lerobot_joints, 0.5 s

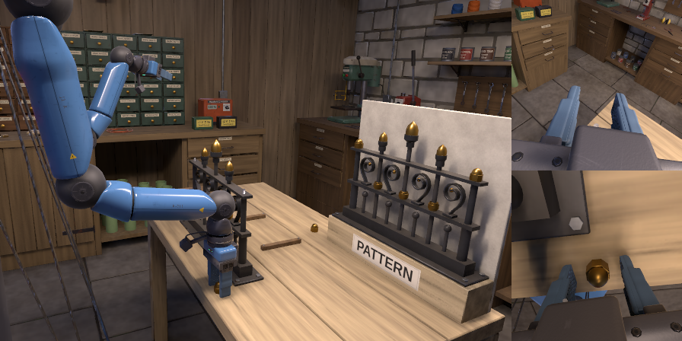R joints 2 1 80 0 -82 -6, 434 -226 16, 0 0 -100, 8 -100 0, 54. L joints 34 9 141 -1 -77 0, 493 496 525, 79 54 -29, 57 -82 0, 40. Torso joints 780. Base. Camera 76 -1082 573, 45 85 -25, 89 -46 3
{"right_j1.pos": 1.6, "right_j2.pos": 1.2, "right_j3.pos": 80.5, "right_j4.pos": -0.1, "right_j5.pos": -81.6, "right_j6.pos": -6.2, "right_grip.pos": 58, "left_j1.pos": 33.9, "left_j2.pos": 9.4, "left_j3.pos": 140.9, "left_j4.pos": -0.7, "left_j5.pos": -77.0, "left_j6.pos": 0.3, "left_grip.pos": 43, "t1.pos": 779.9, "forward.pos": 0.0, "left.pos": 0.0, "turn_left.pos": 0.0}

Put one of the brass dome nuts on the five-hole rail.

{"right_j1.pos": 1.6, "right_j2.pos": 1.2, "right_j3.pos": 80.5, "right_j4.pos": -0.1, "right_j5.pos": -81.6, "right_j6.pos": -6.2, "right_grip.pos": 11, "left_j1.pos": 33.9, "left_j2.pos": 9.4, "left_j3.pos": 140.9, "left_j4.pos": -0.7, "left_j5.pos": -77.0, "left_j6.pos": 0.3, "left_grip.pos": 43, "t1.pos": 779.9, "forward.pos": -0.1, "left.pos": 0.0, "turn_left.pos": 0.0}
